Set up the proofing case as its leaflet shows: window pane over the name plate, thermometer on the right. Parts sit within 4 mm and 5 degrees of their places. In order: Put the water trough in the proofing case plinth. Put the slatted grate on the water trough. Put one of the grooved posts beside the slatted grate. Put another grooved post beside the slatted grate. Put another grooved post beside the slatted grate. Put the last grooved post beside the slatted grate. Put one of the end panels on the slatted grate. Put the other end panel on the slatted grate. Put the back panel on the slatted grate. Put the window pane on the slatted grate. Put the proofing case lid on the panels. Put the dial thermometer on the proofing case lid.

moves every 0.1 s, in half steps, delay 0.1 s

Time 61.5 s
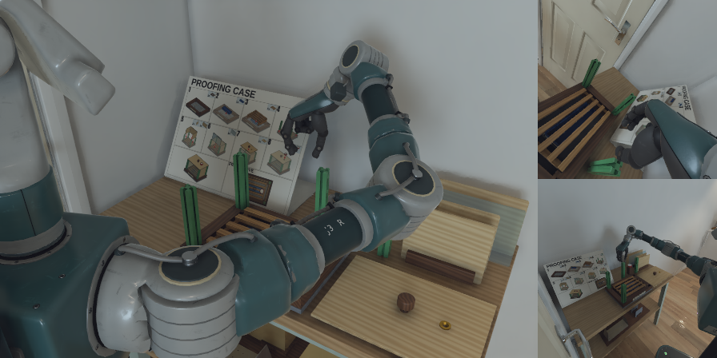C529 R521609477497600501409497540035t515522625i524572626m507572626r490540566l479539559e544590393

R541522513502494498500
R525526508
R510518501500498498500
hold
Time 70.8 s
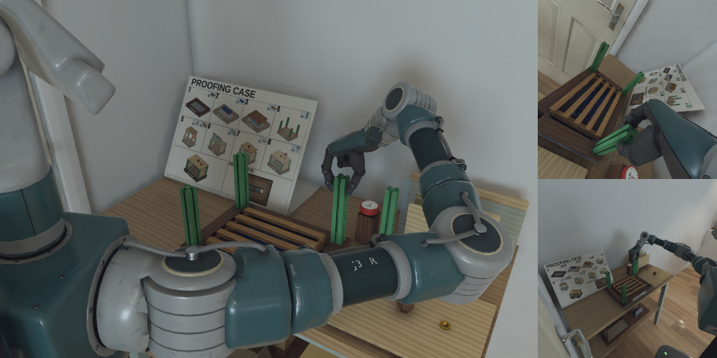C529 R537621458496600503419495559018t516529624i524562626m507562626r490543556l478542551e558595367

R496520498500498500500
R498524498
R498518498
hold
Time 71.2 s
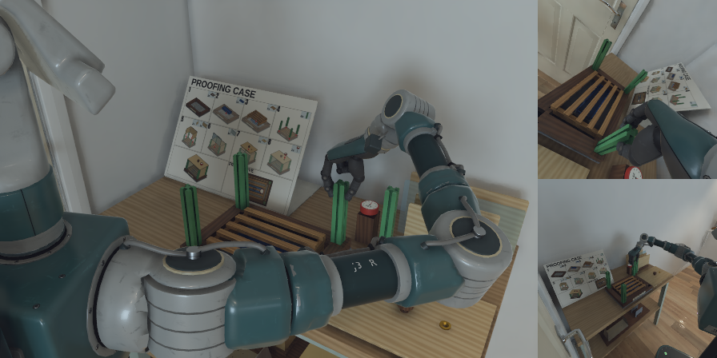C529 R537625458496600502419495558018t516529624i524562626m507562626r490543556l478542551e558597367

hold
hold
R498502498
Rt502521494
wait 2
R498504498t501511497i499494498m499495498
Rt500500499i500501500m500500501
Rt500499500m500501500
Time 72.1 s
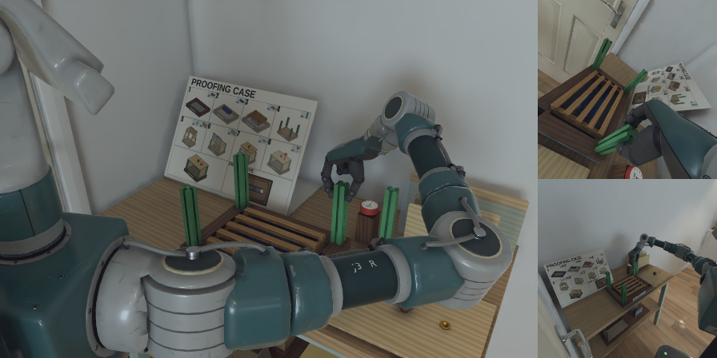C529 R537625458496600503419495558019t516528624i524562626m507562626r490543556l478542551e558597367

Rt500499500i500502500m500502500
Rt500499500i500502500m500502499
Rt500498500i500503500m500503500
Rt500494500i500507500m500507500r500499502l501498502
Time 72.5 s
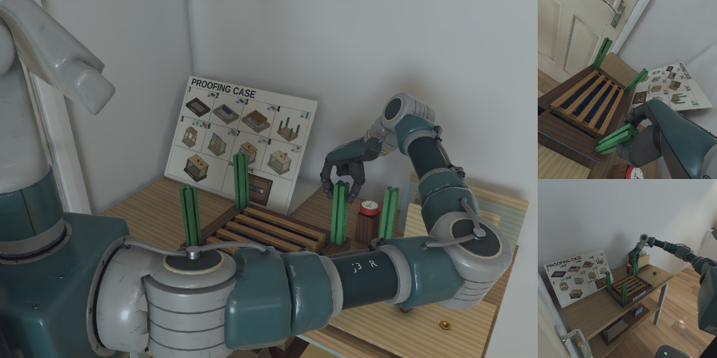C529 R537626458496600502419495558024t515526624i524565626m507565625r490543556l478542551e558597367

Rt500495500r500498506l500499503
Rt500498500l501498505
Rt500501500l500499504
Rr500500502
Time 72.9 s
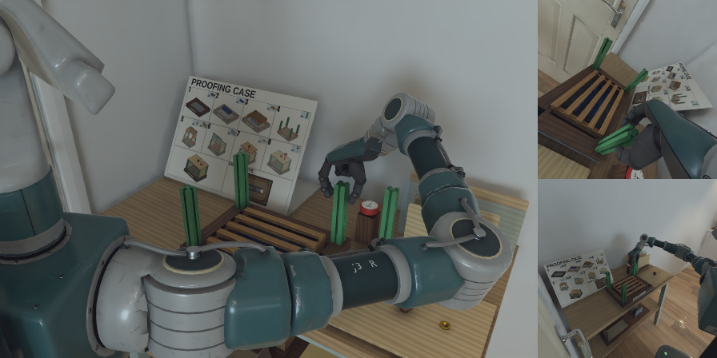C529 R537626458496600502419495558034t515522624i524571626m507571626r490541562l478540555e558597367

Rr500500502l500500502
Rr500500502
Rr500500502l501500502
Rr500500502
R496482498t500499500i500501500m500501500
R496456498
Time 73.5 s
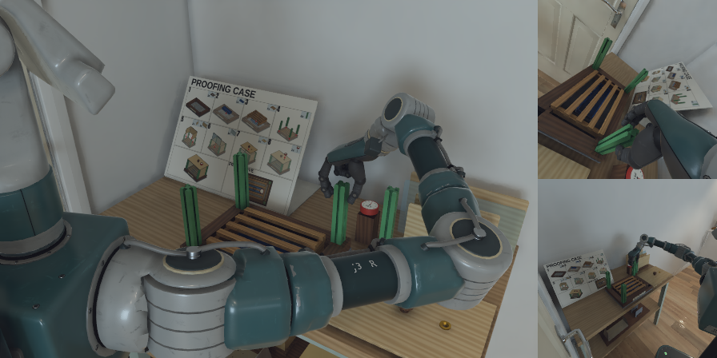C529 R537626458496600502419495558033t515523624i524571626m507571626r490541565l479540559e558597367

R512438499500498498500
R538434499500496498500
R566448499500494498500
R588472495500492498500
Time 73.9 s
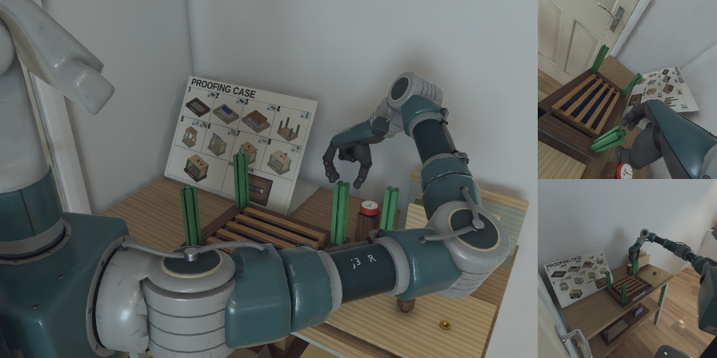C529 R540615458496600502418496557035t515522624i524572626m507572626r490541566l479540559e557594370

R588492495498492498500
R574502496498494496500e488484529
R550508496e492488523
R532514496500498498500e495494514
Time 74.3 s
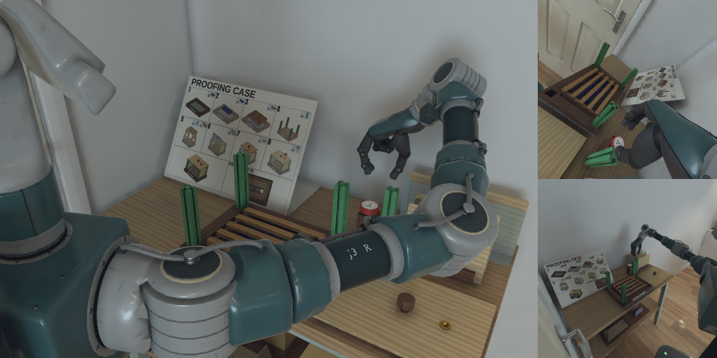C529 R558612457497600502415496552035t515522624i524572626m507572626r490541566l479540559e555590375

R518514497500498498500
R506508498500498498500
hold
hold
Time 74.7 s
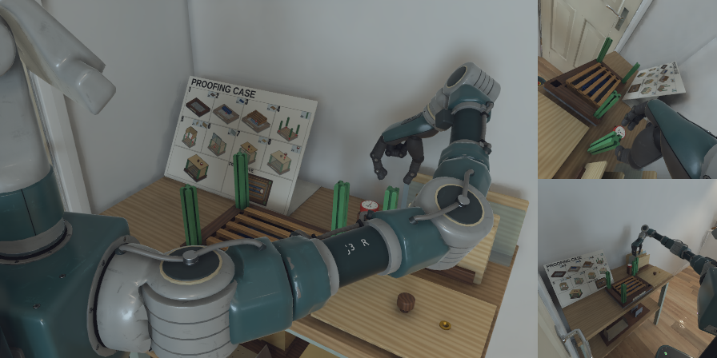C529 R563615457498600501414497551035t515522624i524572626m507572626r490541566l479540559e555590377

hold
hold
R496520498500498500500
R494542496500496500500
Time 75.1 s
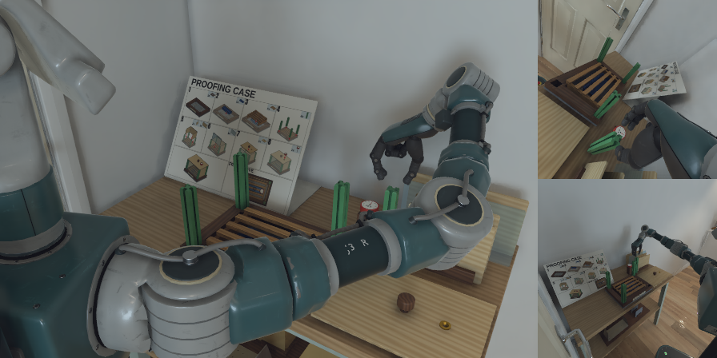C529 R563615457498600502414497551035t515522624i524572626m507572626r490541566l479540559e555590377

R496550496
R496542498
R496524498
hold
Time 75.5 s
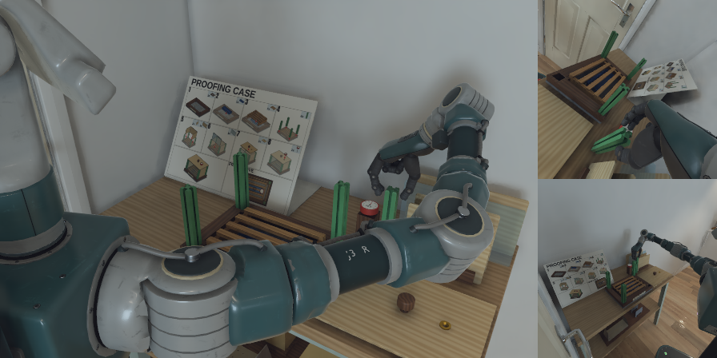C529 R563625457498600501413497550035t515522624i524572626m507572626r490541566l479540559e555594375

hold
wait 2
Rt500505500i500493500m500494500
hold
Rt500505500i500493499m500494499
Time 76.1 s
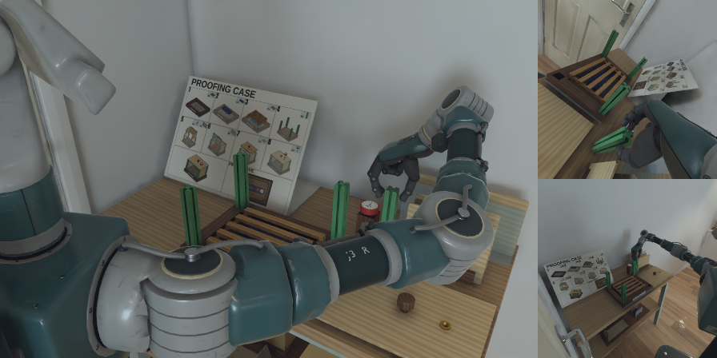C529 R563625457498600501413497550030t515524624i524569626m507569626r490541566l479540559e555594375

Rt500504500i500493499m500494499
Rt500504500i500494500m500494500
Rt500499500i499500500
Rt500505499i499499499m499499499
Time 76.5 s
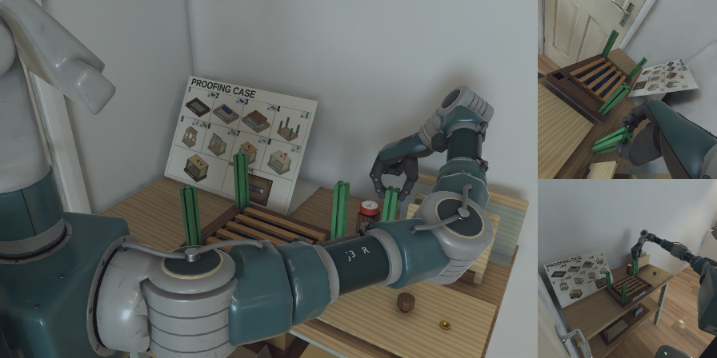C529 R563625457498600501413497550021t515527625i524562626m507563626r490541566l479540559e555594375

Rt501513496i499495498m499497497r500500498l500500498
Rt502521494i499491497m499494496r500500497
Rt502520494i499490497m500492497l501500497
Rm500491497r500500497
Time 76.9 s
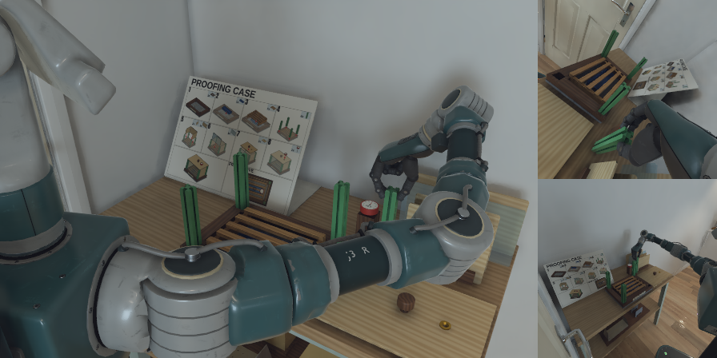C529 R563625457498600501413497550019t515529624i524563625m506563625r490541563l479540557e555594375

Ri498489497r500500497l501501498
Rl500500498
Rr500500497l500500498
hold
R498486498r500501497l500501498
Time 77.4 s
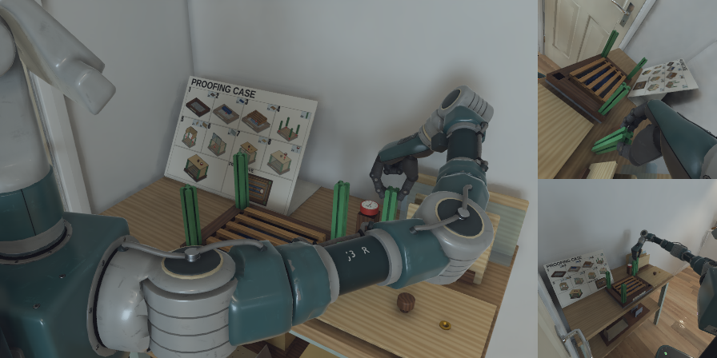C529 R563625457498600501413497550018t515529624i524562625m507563625r490540560l479540554e555594375

R496464496
R483446489
R464440477500502500500r500501498l500501498
R445448460500504500500
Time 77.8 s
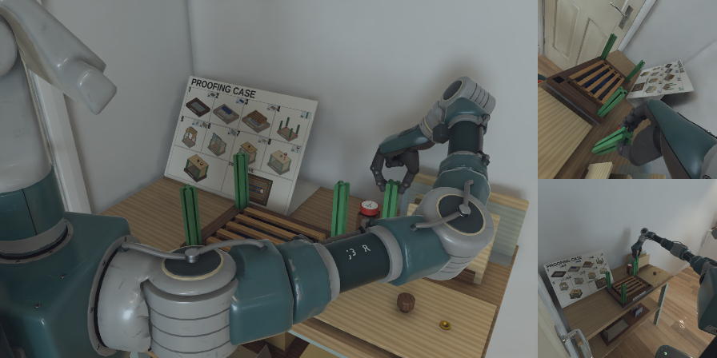C529 R562619456498600501413497550018t515529624i524562625m507563625r490541557l478541552e555593375

R432460449500504500500e523494434
R421474444500504500500
R413482441
R407488435500504502500
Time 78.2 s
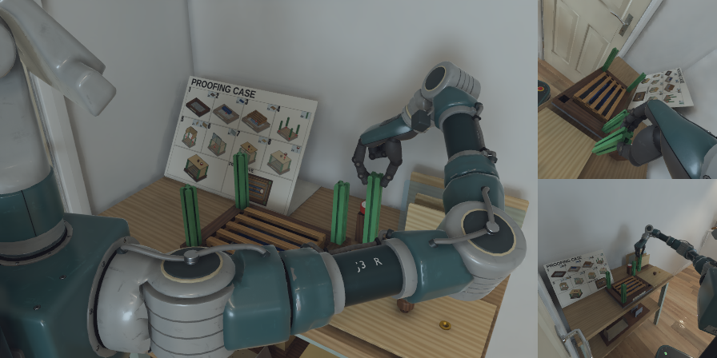C529 R549611447499600501415498552018t515529624i524562625m507563625r490542556l478542551e560591362

R400492430500504502500
R398494426500504502500
R396496424500504502500
R404498431500504502500
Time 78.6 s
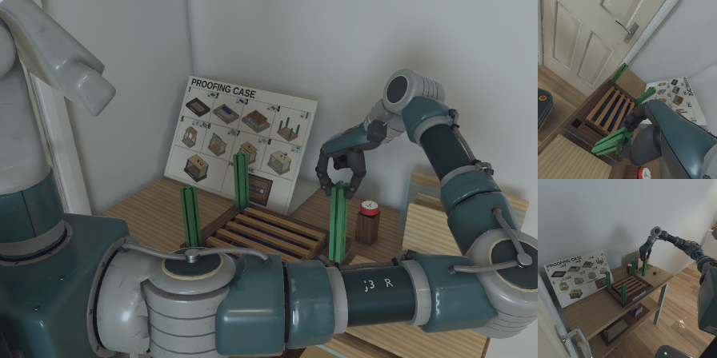C529 R529610433499600501416499554018t515529624i524562625m507563625r490542556l478542551e562591347

R419498444500504502500
R445502462
R471510482
R490512495
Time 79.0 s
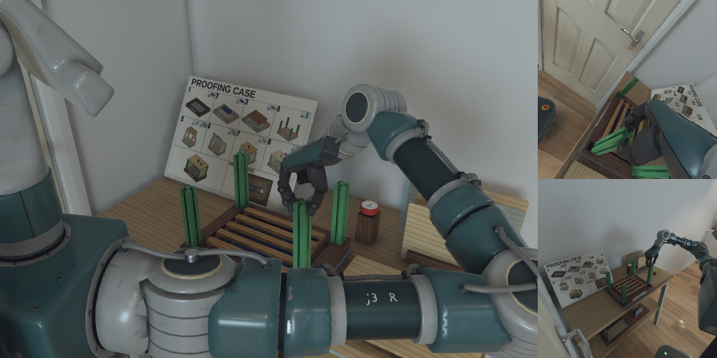C529 R513610421499600502418498557018t515529624i524562625m507563625r490542556l478542551e562590339

hold
hold
hold
hold
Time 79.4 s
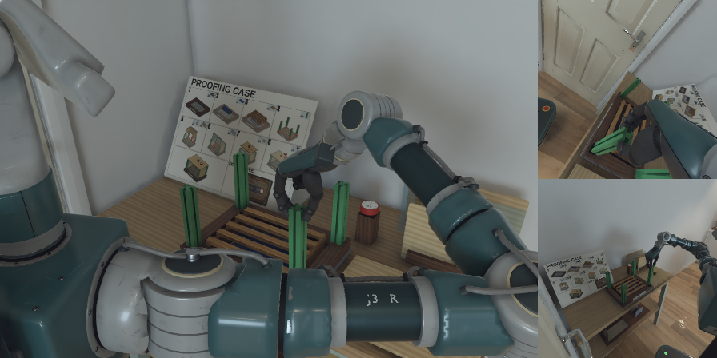C529 R512612420499600501418498557018t515529624i524562625m507563625r490542556l478542551e562590338

hold
hold
R498506498498502500500
R498514498
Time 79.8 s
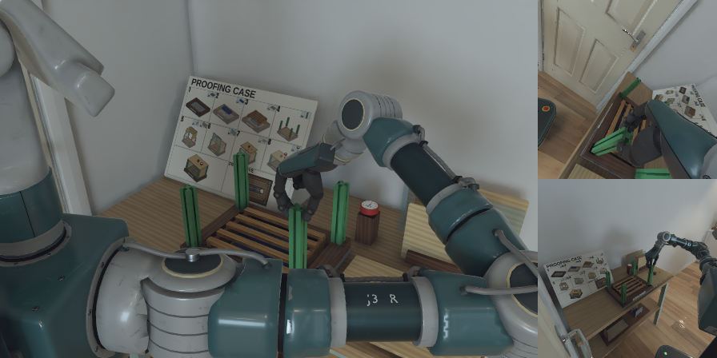C529 R512612420498600501418498557018t515529624i524562625m507563625r490542556l478542551e562590338

R498520496
R498520498
R496524498
R496528498
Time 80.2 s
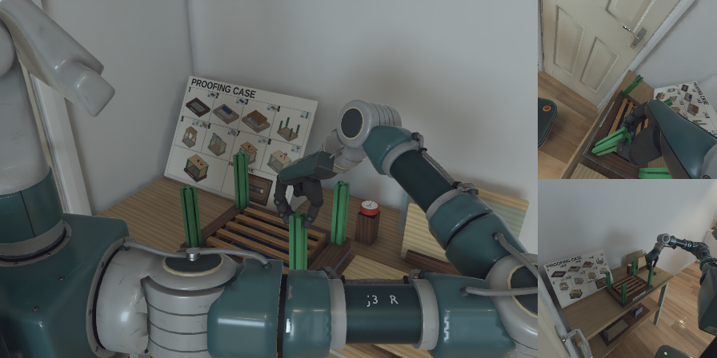C529 R512616420498600500418498557018t515529624i524562625m507563625r490542556l478542551e562590337

R498526498
R498520498
R498510498
hold
